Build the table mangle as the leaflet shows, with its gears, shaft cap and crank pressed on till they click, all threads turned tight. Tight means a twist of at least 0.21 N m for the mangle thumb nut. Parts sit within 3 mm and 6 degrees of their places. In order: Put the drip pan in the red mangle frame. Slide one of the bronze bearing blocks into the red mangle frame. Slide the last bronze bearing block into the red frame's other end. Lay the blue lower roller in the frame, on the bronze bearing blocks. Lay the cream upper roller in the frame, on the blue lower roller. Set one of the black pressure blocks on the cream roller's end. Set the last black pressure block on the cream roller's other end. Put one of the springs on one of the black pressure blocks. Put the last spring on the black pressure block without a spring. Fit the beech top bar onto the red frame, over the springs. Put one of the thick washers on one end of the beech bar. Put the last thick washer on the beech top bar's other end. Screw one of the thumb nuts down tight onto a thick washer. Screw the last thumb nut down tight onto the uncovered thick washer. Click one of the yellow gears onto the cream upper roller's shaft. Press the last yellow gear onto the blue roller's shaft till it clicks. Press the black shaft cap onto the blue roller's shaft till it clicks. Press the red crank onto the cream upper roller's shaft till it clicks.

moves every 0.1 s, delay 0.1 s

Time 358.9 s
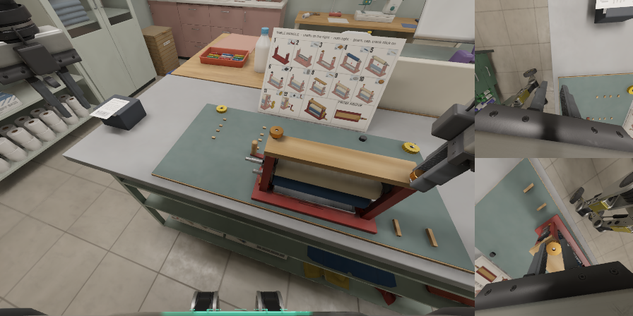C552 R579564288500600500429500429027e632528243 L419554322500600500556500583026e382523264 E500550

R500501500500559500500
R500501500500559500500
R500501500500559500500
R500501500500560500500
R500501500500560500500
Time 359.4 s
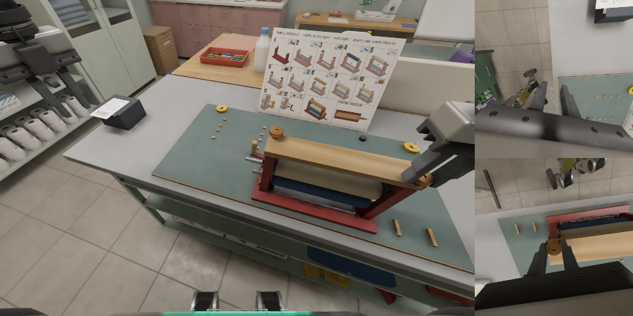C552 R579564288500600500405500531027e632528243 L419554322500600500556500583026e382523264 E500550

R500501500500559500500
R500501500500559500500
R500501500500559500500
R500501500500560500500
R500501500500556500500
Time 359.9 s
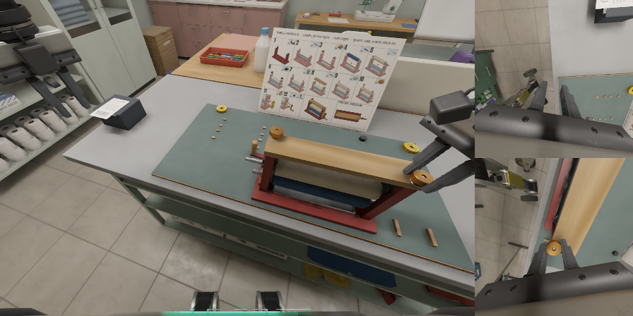C552 R579564288500600500497500600027e632529243 L419554322500600500556500583026e382523264 E500550

R500501500500535500500
Re499500499
hold
hold
R500501500500500500511
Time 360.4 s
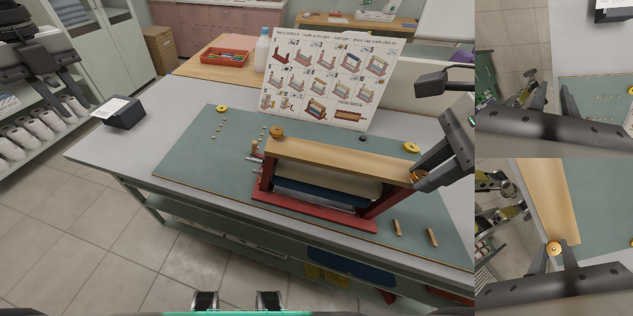C552 R579564288500600500539500592027e632528243 L419554322500600500556500583026e382522264 E500550

hold
hold
hold
R500500500500496500500
R500500500500477500500
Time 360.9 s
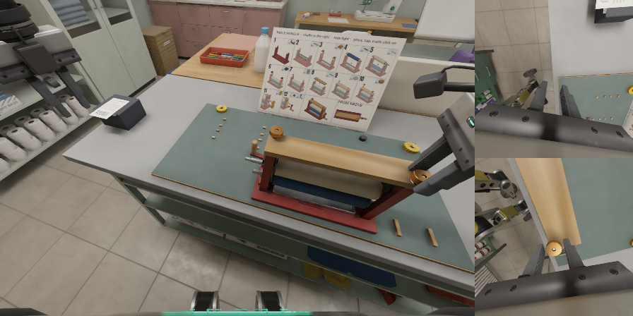C552 R579564288500600500539500592038e632529243 L419554322500600500556500583026e382522264 E500550

R500499500500456500500
R500500500500446500500
R500500500500444500500
R500500500500444500500
R500500500500444500500
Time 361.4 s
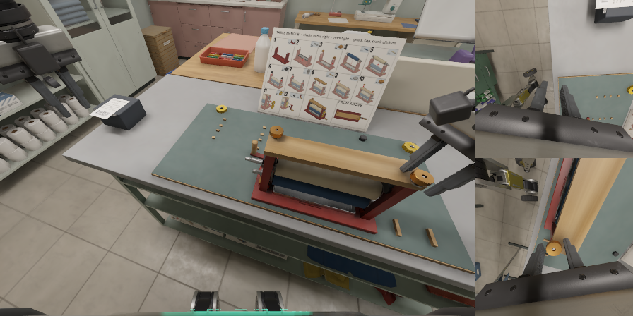C552 R579564288500600500465500594038e632529243 L419554322500600500556500583026e382522264 E500550

R500500500500444500500
R500500500500444500500
R500500500500445500500
R500500500500445500500
R500500500500444500500
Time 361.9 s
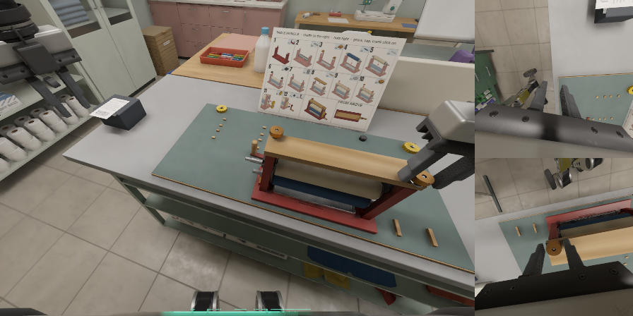C552 R579564288500600500401500517038e632529243 L419554322500600500556500583026e382522264 E500550

R500500500500444500500
R500500500500444500500
R500500500500444500500
R500500500500444500500
R500500500500445500500
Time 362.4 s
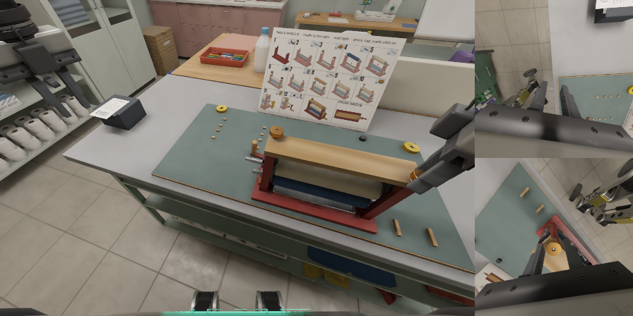C552 R579564288500600500444500417038e632529243 L419554322500600500556500583026e382522264 E500550

R500500500500445500500
R500500500500444500500e499498499
R500500500500444500500
R500500500500444500500
R500500500500444500500
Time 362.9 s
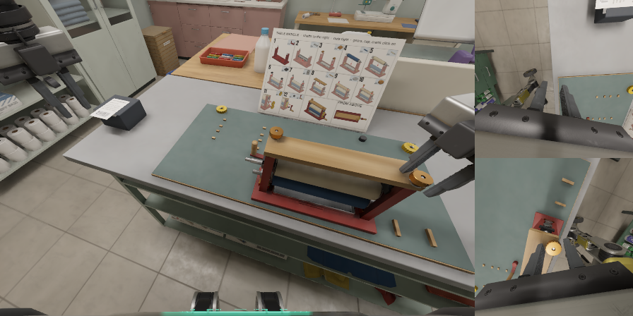C551 R579565288500600500544500410038e632530243 L419555322500600500556500583026e382523264 E500550

R500500500499445500500
R500500500499445500500
R500500500500444500500
R500500500500444500500
R500500500500452500463
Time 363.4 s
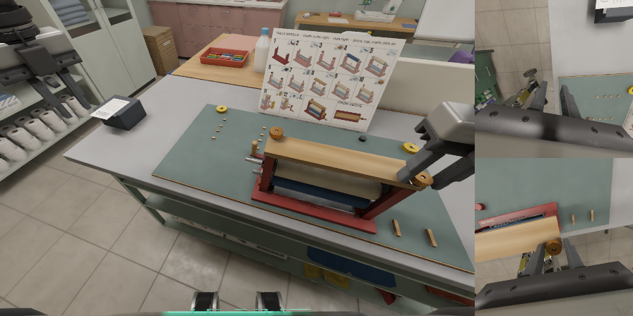C552 R579565288500600500598500482038e632530243 L419555322500600500556500583026e382523264 E500550

R500500501500490500500
R500500500500530500500
R500500500500550500500
R500500500500554500500
R500500500500554500500e500496498 Le501500500
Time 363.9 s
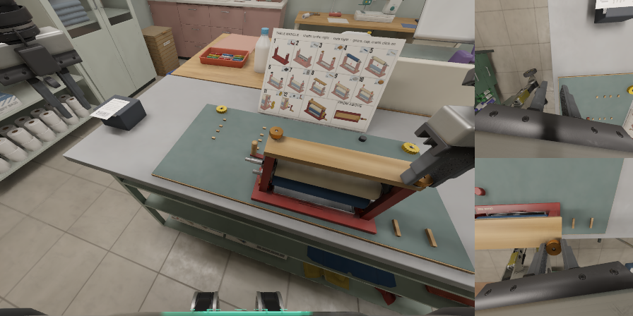C552 R579565288500600500595500470027e632530244 L419555322500600500556500583026e382523264 E500550

R500500500500554500500
R500500500500553500500
R500500500500553500500
R500500500500554500500
R500501500500554500500
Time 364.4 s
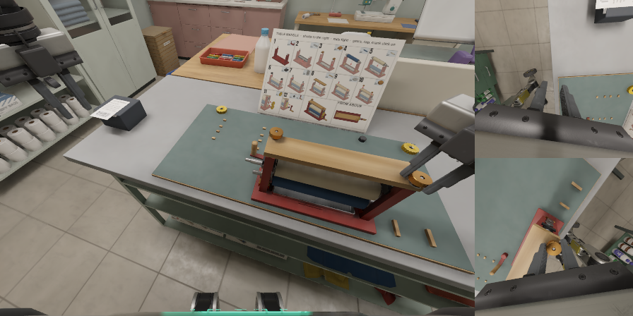C552 R579565288500600500536500407027e632530243 L419555322500600500556500583026e382523264 E500550

R500501500500554500500
R500501500500554500500
R500501500500553500500
R500501500500553500500
R500501500500554500500
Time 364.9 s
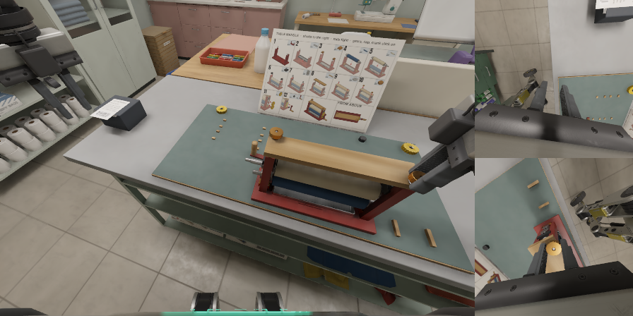C552 R579565288500600500433500426027e632530243 L419555322500600500556500583026e382523264 E500550

R500501500500554500500
R500501500500554500500
R500501500500554500500
R500501500500554500500
R500501500500553500500
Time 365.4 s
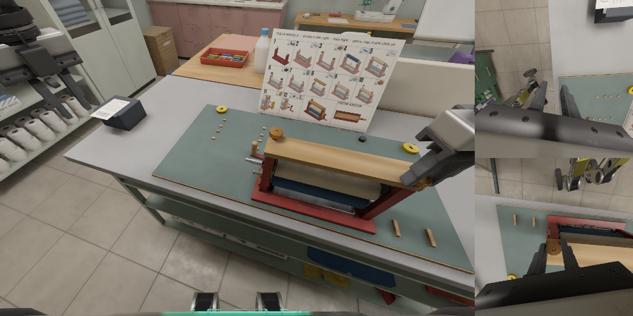C552 R579565288500600500400500506028e632530243 L419555322500600500556500583026e382523264 E500550

R500500500500545500500
R500500500500536500500
R500500500500532500500
R500500500500529500500
R500500500500519500500
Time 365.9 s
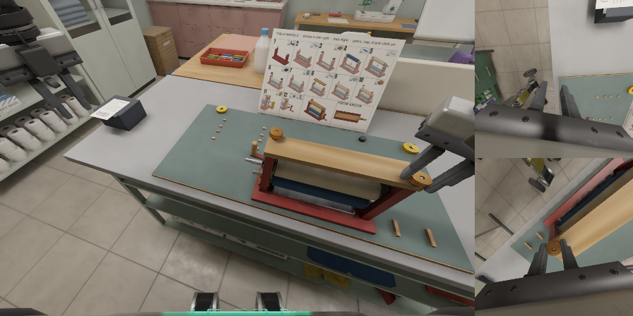C552 R579565288500600501433500574026e632530243 L419555322500600500556500583026e381523264 E500550

hold
R500500500500503500500
hold
hold
R500500500500501500515 L510507512503494500540
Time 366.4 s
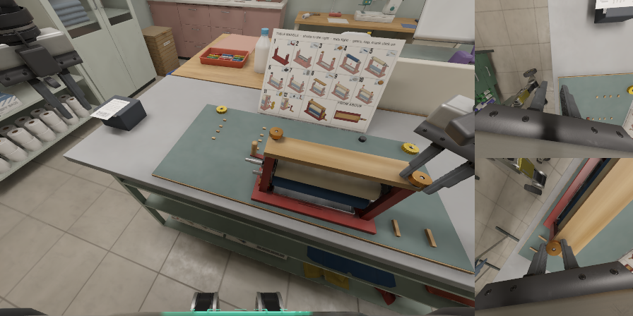C552 R579565288500600501446500584027e632530243 L419555322500600500556500583026e382523264 E500550

R500498501 L521515526506486499540
R501489505500500500500 L530520536508478498537
R502480510500496500500 L534522540511473497500
R502483515500482500500 L535523542513470495500
R502491517499468500500 L534523542513468494500
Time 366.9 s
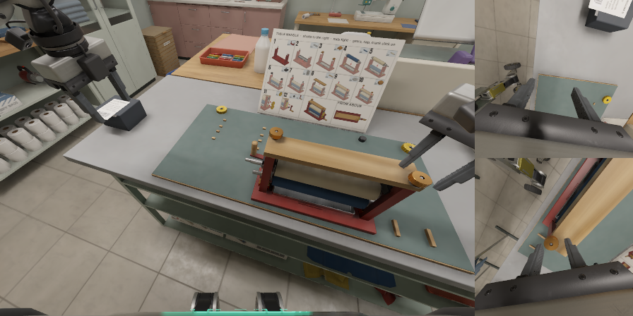C552 R579560291500600501441500581042e631530248 L432564338500599514524486596072e389526276 E500550

R503496517499462500500 L533522541513467492500
R503498516500461500500 L532521539514467490500
R502499514501461500500 L531520538514468488500
R501499513501460500500 L530519537514469487500
R502499513500460500500 L530518537514470486500
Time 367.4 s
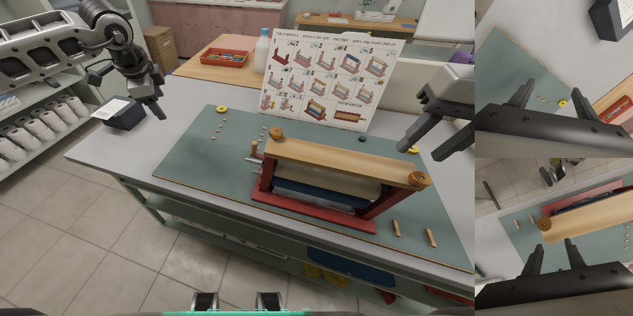C551 R580558299500600500403500523042e629532255 L449576360501593538462465586072e400532288 E500550

R502499513500461500500 L530518537514470484500
R502499513500461500500 L531519538514471482500e527517516
R502499513500460500500e498496507 L531519538514472481500e530519515
R502499512500460500500e498493505 L532520540514473480500e534521514
R502499512501461500500e498495504 L534521541514474479500
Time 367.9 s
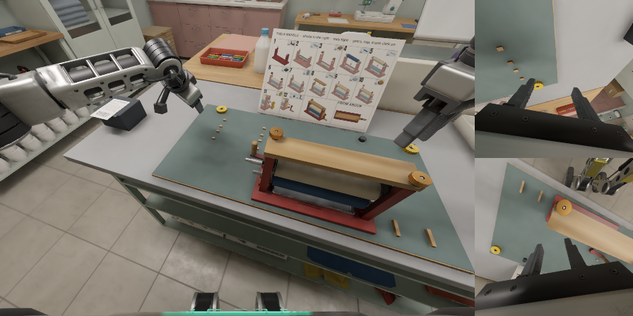C552 R582557306500600499413500451042e627531260 L466586380501580560415469543072e416542297 E500550

R502499512501461500500e498496506 L535521542513477479500
R502499512500461500500e497496507 L534520540512480480500
R502499512500460500500e497496507 L528517533509485484500
R502499513500460500500e497495506 L521513525506490488500
R502499513500461500500 L511506514504494494500
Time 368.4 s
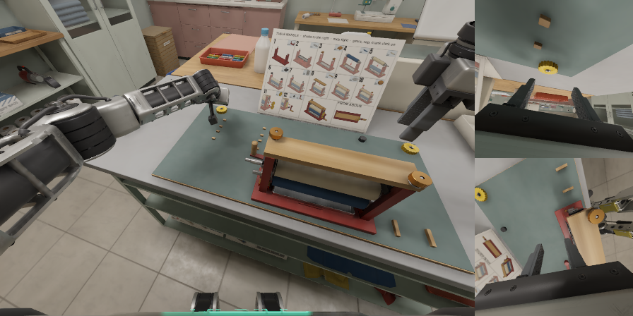C552 R582557312500600500462500407042e626530262 L481596399501567574400494507072e437551301 E500550

R502499514500461500500 L503502505502498498500
R501499515500460500500e496495507
R502499516501461500500e496492507
R502498515501465500500e495496509
R502499514500471500500e495494508
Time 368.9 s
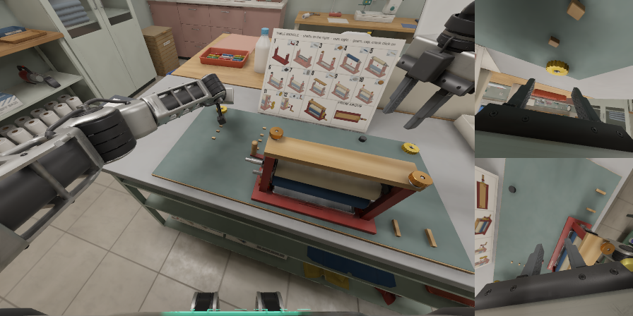C552 R583556320500600500534500406042e624527267 L484598403501564576400500502072e444552301 E500550

R502499509500483500500e498494503
R501499503
hold
hold
R500500500500500500500e499506502 L500510500500500500488e501509500
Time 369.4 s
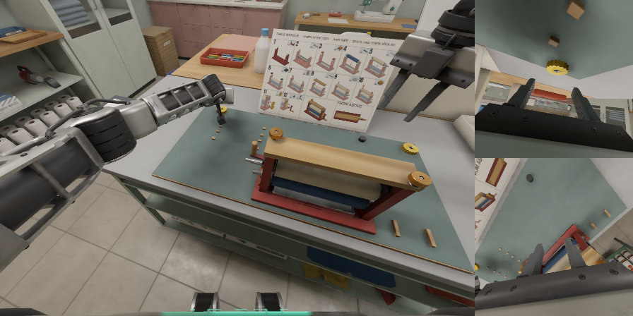C551 R584556324500600500559500419042e623526269 L484598403501564577400500502072e444552301 E500550

L500520500
L500522500
L501516500
L500510499
R500501500 L500504500
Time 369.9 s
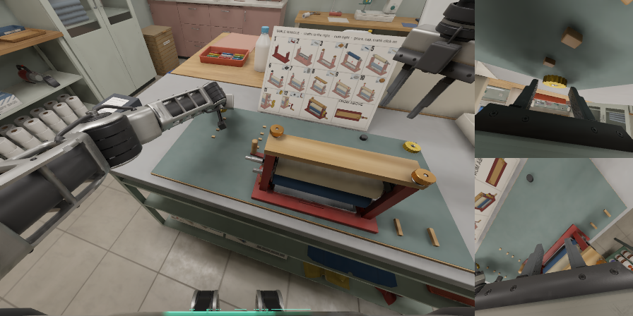C551 R584554324500600500559500419042e622525269 L484604403501564577400500502060e446555300 E500550

hold
hold
L500500500500499500460
L500500500500499500460
L500500500500500500460
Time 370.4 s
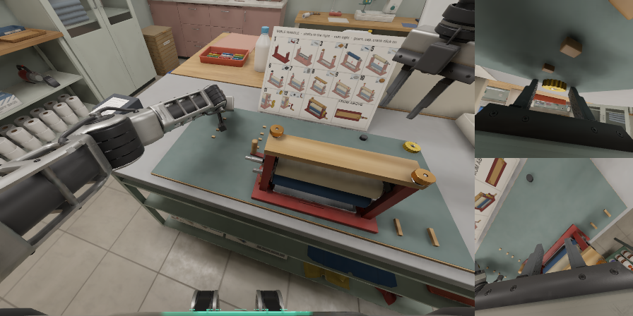C552 R584554324500600500559500419042e622526269 L484605403501564577400500501058e447555300 E500550

L500500500500500500490
L499500500500500500490
L500500500500500500490
hold
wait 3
L500488496
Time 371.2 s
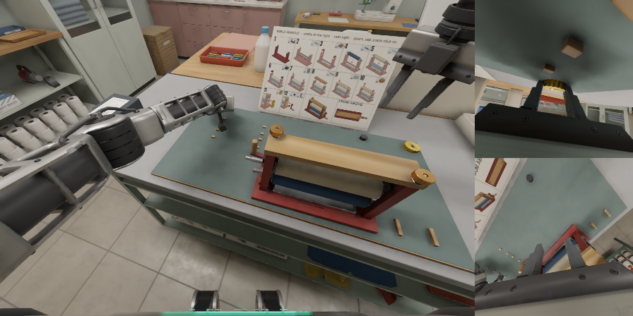C552 R584554324500600500559500419042e622526269 L484605403501564577400500501040e447555300 E500550

L502478490498500499500
L504480475487496493500
L506488460475492487500
L508493453469489485500
L509495452468486486500
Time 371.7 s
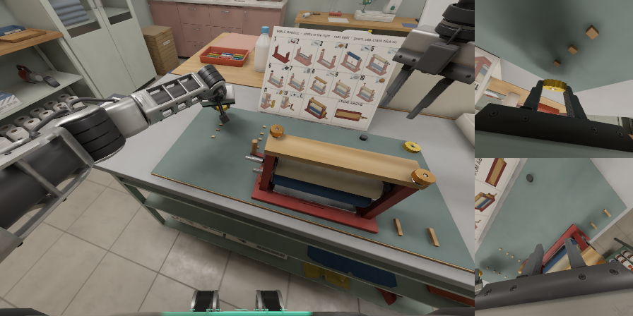C552 R584554324500600500559500419042e622526269 L486597390505580560401512491040e439552301 E500550

L509495451469482487500
L509494449471478488500
L509493446474475489500
L510491445476472490500
L511490444478471490500
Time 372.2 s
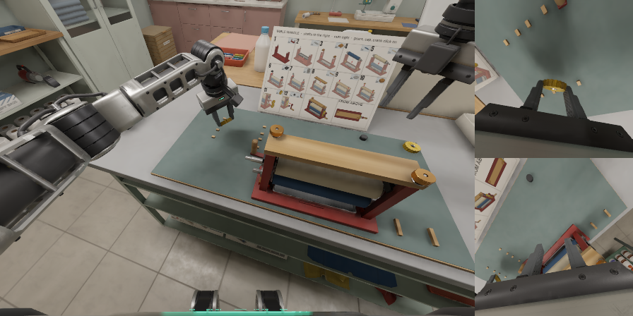C552 R584554324500600500559500419042e622526269 L491593363513598517418520446040e437550301 E500550

L511491444478471488500
L511491446477473486500
L512490448474476485500
L512489450471479485500
L512489451470483485500
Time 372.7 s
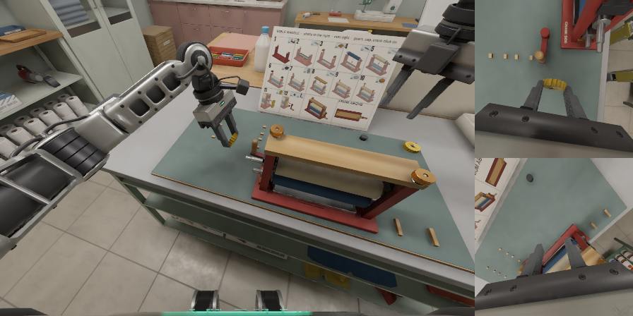C552 R584554324500600500559500419042e622526269 L498588334536592486458503409040e429560296 E500550

L511490457472488487500
L509491464477492489500
L505494479486495494500
hold
hold
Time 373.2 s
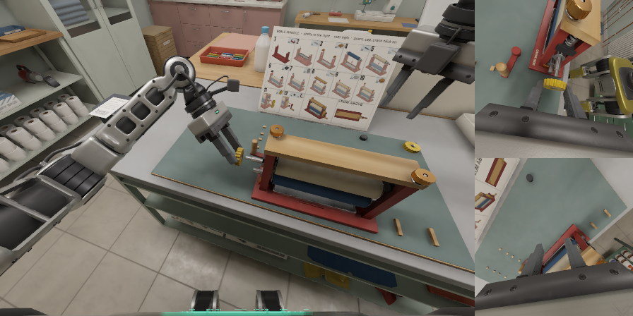C552 R584554324500600500559500419042e622526269 L502583317555574462472474408040e425570289 E500550

hold
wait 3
L504499498500500499500
L508499497
L509500497
L508500498
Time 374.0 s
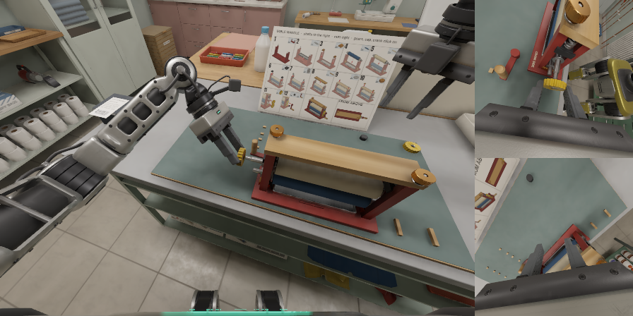C552 R584554324500600500559500419042e622526269 L504583316556574462472474408040e426570289 E500550

L506500498
L505500498
L504500499
hold
L500500500
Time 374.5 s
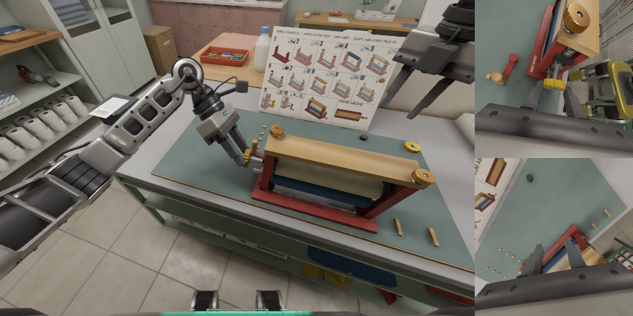C552 R584554324500600500559500419042e622526269 L507583315556574462472474408040e428571290 E500550

hold
L501500499
L508500497
L516500495
L519500494
L517500494
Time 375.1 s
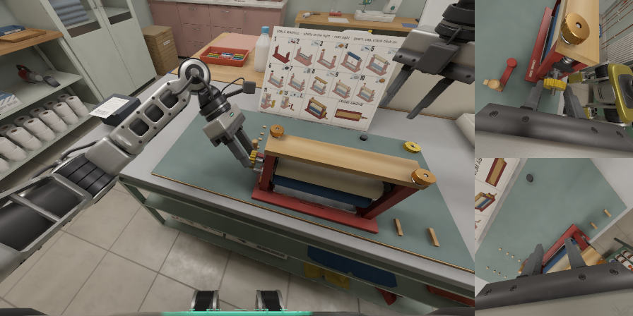C552 R584554324500600500559500419042e622526269 L511583314556574462472474408040e430571290 E500550

L513500495
L511500496
L514500495
L517500494
hold
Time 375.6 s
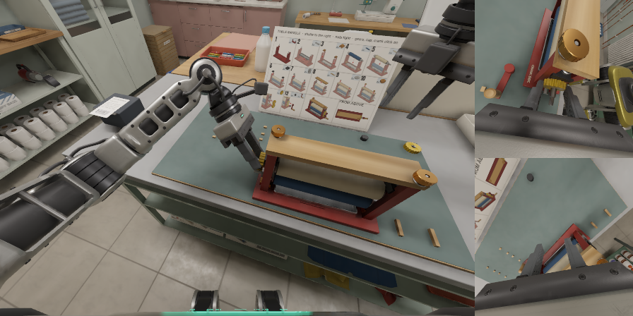C552 R584554324500600500559500419042e623525269 L516583313554575463472474408040e434570292 E500550

R504501499 L517500494
hold
hold
L512500495
L507500497
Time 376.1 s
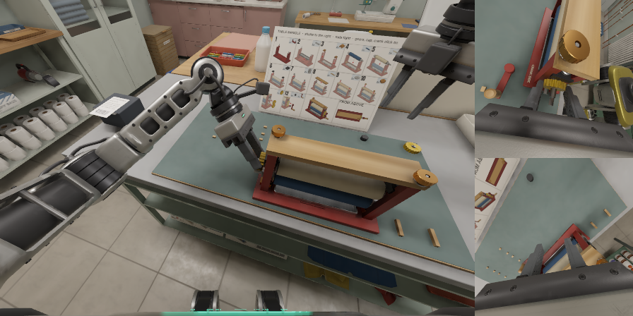C552 R584554324500600500559500419042e623525269 L516583313554575463472474408040e435570292 E500550

R502501500 L501500499
R500500500 L497500500
L497500500
hold
R499500500 L496500501
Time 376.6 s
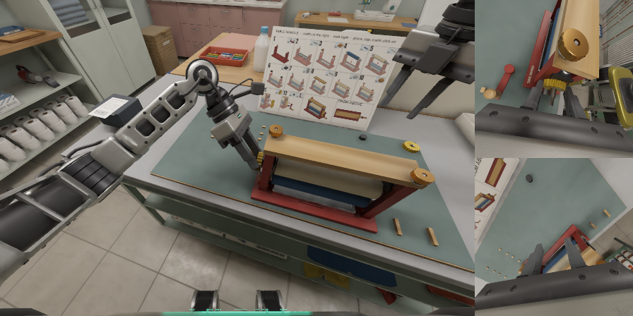C552 R584554324500600500559500419042e622525269 L514583313556574463472475407040e432571291 E500550

hold
R501501501500501500530 L496500501499500500516
R512508504503508501500 L497500501
R524517508507516502500 L495500501
R533524511510524504500 L487499503
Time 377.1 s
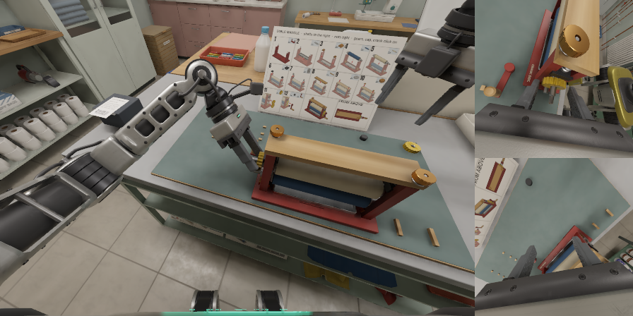C552 R589558326499600505548505413072e625527265 L514583313556574462472474408056e432571291 E500550

R537526514512529506500 L476497506502503499500
R536525514513531508500 L465493507511512496500
R534523513513531510500 L460490506519522494500e471485499
R532522512512531512500 L460488504523528494500e467476501
R531521512512531513500 L464488503523530494500e471477500
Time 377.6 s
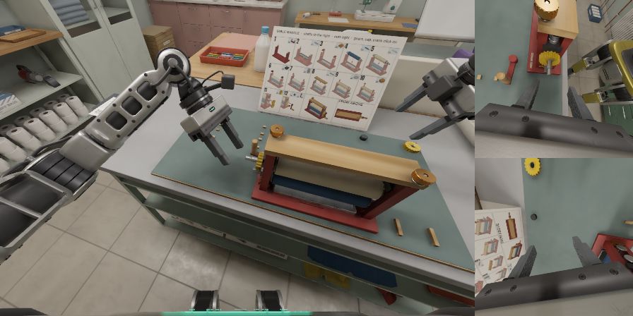C551 R606570333493596527498527404072e630531252 L498580315552578465451494413056e422567290 E500550

R530520511511530515500 L467489503522530494500e474477498
R529520511511529516500 L469490503521530494500e476477497
R530520512511529518500 L470491503521531495500e477476496
R530520512510528519500 L471491503520532496500e481479496
R531521512510526521500 L472490503519533496500e482479495
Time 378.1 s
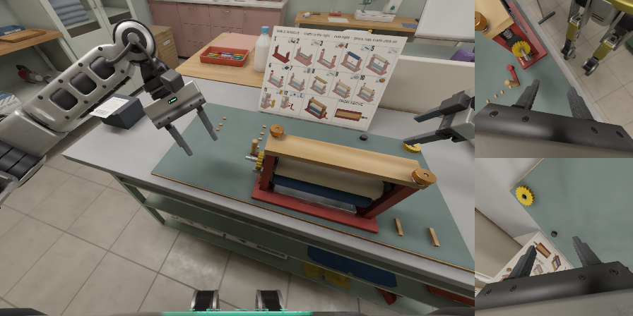C552 R623581339487585551439534429072e632531240 L480574317542586472414529459056e407554288 E500550

R532522512510525522500 L472491502518533497500e484482494
R536523512509524523500 L473492502518533497500e484480493
R537524513508522523500 L473492503517534498500e486482493
R533522511507518519500 L473491504516534498500e486481492
R525517508505512513500 L473491503515535499500e487482492
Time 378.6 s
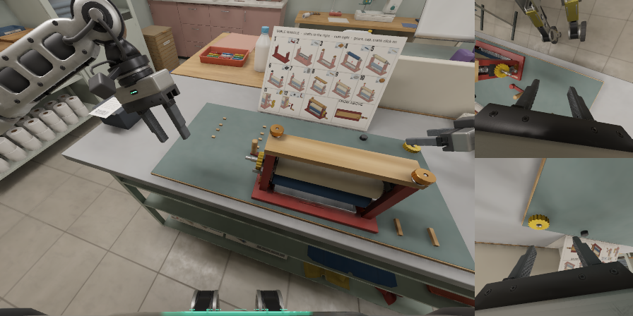C552 R641593346482569570406508468072e632534240 L465569318531593479411536528056e398544285 E500550

R514509505503506507500 L473491502514535499500e487481491
L473491502513535500500e488485490
L472490503513536500500e488483489
L472490503512536501500e489485489
L472490503511536502500e490486489
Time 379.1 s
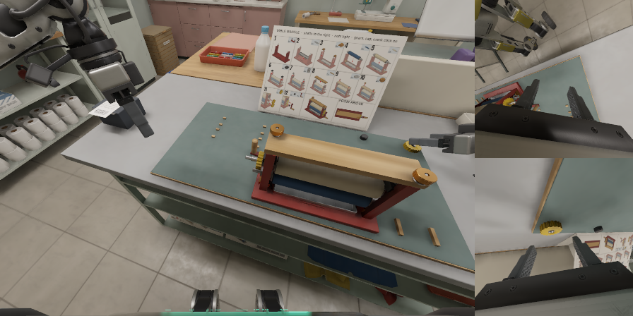C552 R646596348481564574403500476072e632536244 L450563319520597487450522584056e391534279 E500550

L471490503510537503500e490488488
L469490503509537503500e490485486
L468489503508537503500e490488486
L466487503507537504500e491488486
L465487504507536505500e491488485
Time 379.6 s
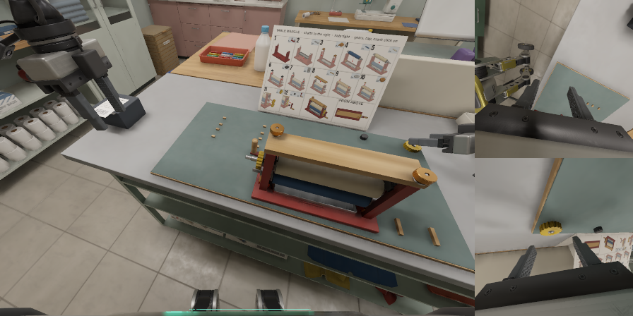C552 R646596348481564574403500476072e631536244 L432557321507600495522503598056e385526270 E500550

L465488503505532505500
L470489503503526504500
L482494502502515503500
L494498501501505501500
hold
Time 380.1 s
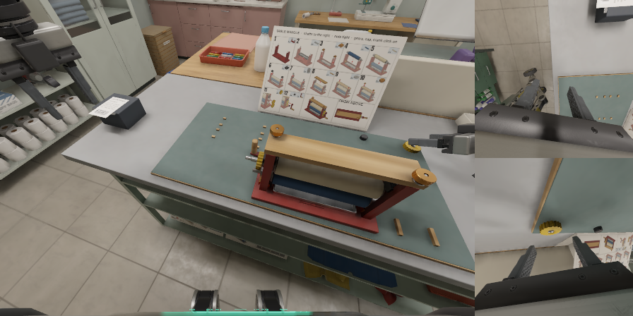C552 R646596348481564574403500476072e632536244 L419553322500600500556500583056e382524266 E500550

L501500500500500500500
R500501500500500500488
R500509501
R499517502 L500500500
R499519502
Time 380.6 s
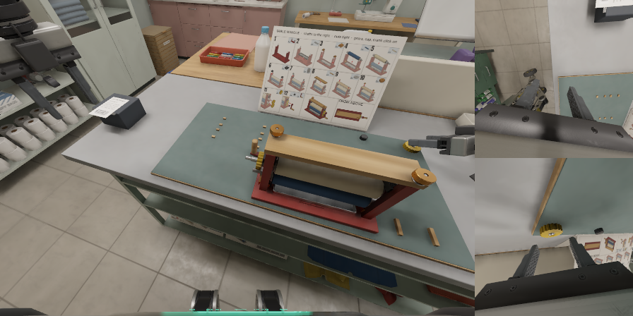C551 R646599348481564574403500476060e631537245 L419553322500600500556500583056e382524266 E500550

R500516501
R501509500
hold
hold
R500500500500500500460
R500500500500500500460
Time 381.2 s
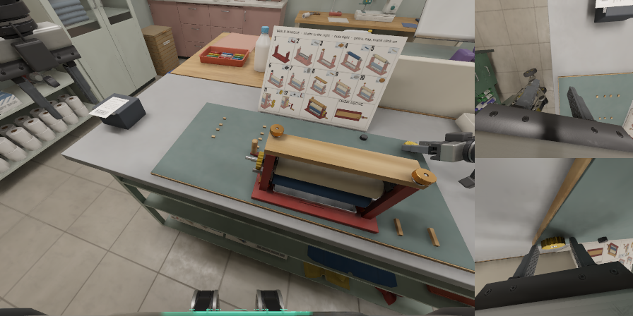C552 R646604349481564574403500476060e631539247 L419553322500600500556500583056e382524266 E500550

R500500500500500500460
R500500500500500500490
R500500500500500500490
R500500500500500500490
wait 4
R497488499
R492476498499499499500
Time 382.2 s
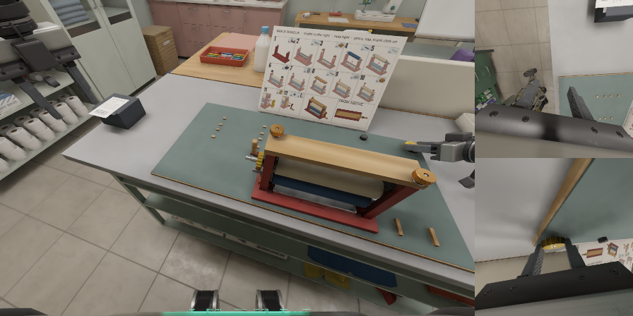C552 R646604349481564574403500476041e631539247 L419553322500600500556500583056e382524266 E500550

R478471495496496495500
R463472493494492491500
R454472492492488487500
R451473490489486485500
R451473489487484483500
